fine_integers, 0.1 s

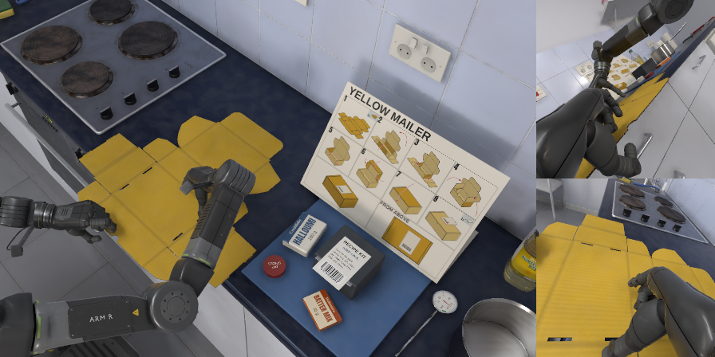R 535 -143 35, -28 15 -95, 38 92 3, 72, tips 15 -13 123, 16 104 124, 6 44 74, -10 40 66, -21 39 59. L 336 -47 2, 43 -51 -75, -48 57 -67, 28, tips 16 -17 107, 16 -77 107, 6 -44 75, -10 -40 67, -21 -39 59. Base. Camera 99 -774 1108, 46 40 -80, 67 -75 1
53517,-14306,3497,-5458,-27799,-1325,7164,1520,-1256,12262,1552,10443,12418,598,4371,7432,-997,4014,6609,-2148,3905,5939,33625,-4702,178,-9339,25603,-9742,2788,1639,-1741,10667,1619,-7708,10728,630,-4350,7474,-971,-4021,6651,-2138,-3914,5949,0,0,0

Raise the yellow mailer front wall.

51779,-11080,2511,-4224,-27383,-824,7184,1526,-1264,12259,1573,10542,12353,599,4328,7429,-1001,4014,6566,-2078,3858,5952,33579,-4701,-15,-9290,25612,-9778,2753,1647,-1736,10660,1621,-7713,10723,632,-4352,7485,-978,-4101,6601,-2115,-3919,5947,1,2,1
